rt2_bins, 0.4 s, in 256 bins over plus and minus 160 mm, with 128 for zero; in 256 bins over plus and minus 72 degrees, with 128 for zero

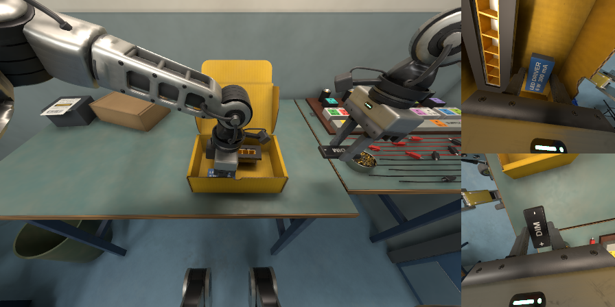R 364 -259 124, 0 14 -99, 100 -2 0, 37. L 369 20 24, 1 14 -99, -100 2 -1, 50. Base. Head -1 47. Camera 120 -1 375, 68 -1 -73, -2 -100 0

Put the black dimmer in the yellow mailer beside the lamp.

0 128 128 128 128 128 128 177 128 128 139 128 128 128 129 128 128 128 128 128
